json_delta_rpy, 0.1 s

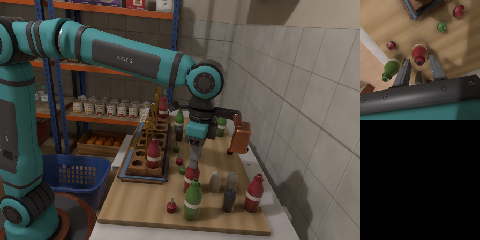R 658 -121 131, 0 0 -100, 26 97 0, 40. Camera 603 -657 472, 0 92 -39, 99 4 9

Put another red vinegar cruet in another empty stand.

{"arm": {"grip": 0.10}}
